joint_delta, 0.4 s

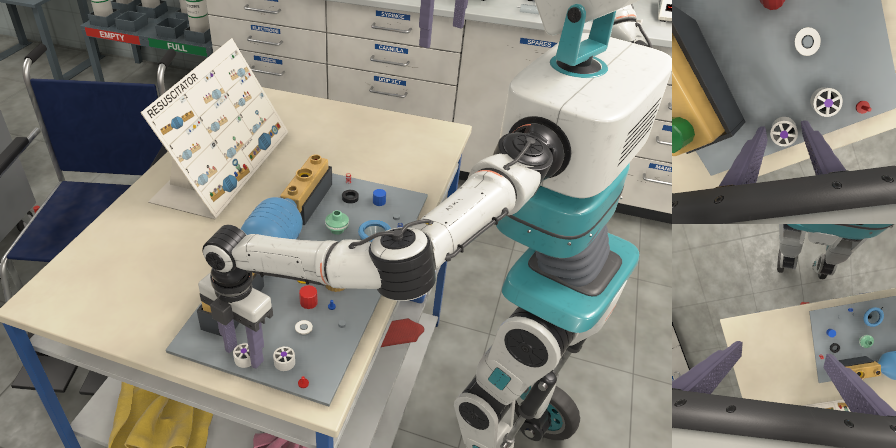R joints 141 23 -111 83 -45 98 -126, 426 -111 383, 0 0 -100, 0 100 0, 128. L joints 102 91 -116 78 -87 77 -99, 344 638 31, 0 0 -100, -100 -8 0, 54. Torso joints 400. Base. Camera -293 1119 984, 50 -59 -64, -77 -64 -1

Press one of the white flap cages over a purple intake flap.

L500500500500500500500475 B500500500
